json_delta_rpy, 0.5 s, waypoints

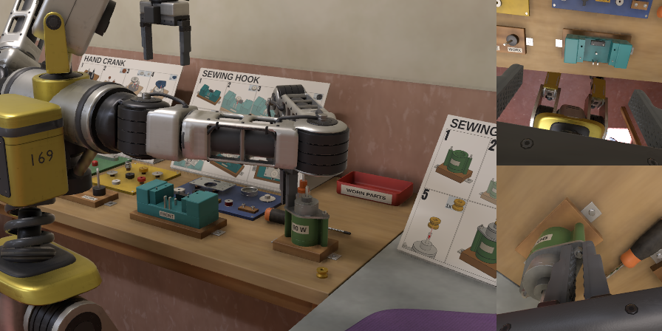R 376 -275 102, 0 0 -100, 37 93 0, 9. L 347 52 367, 0 0 -100, 0 -100 0, 110. Base. Camera -675 -1096 608, 71 63 -31, 66 -75 0

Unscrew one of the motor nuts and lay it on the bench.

{"right": {"position": {"x": 0.0, "y": 0.0, "z": 2.9}, "rotation": {"roll": 0.0, "pitch": 0.0, "yaw": 59.4}, "grip": 0.00}, "left": {"position": {"x": -0.1, "y": -0.1, "z": 0.2}}, "base": {"forward": -0.1, "left": 0.0, "turn_left": 0.0}}
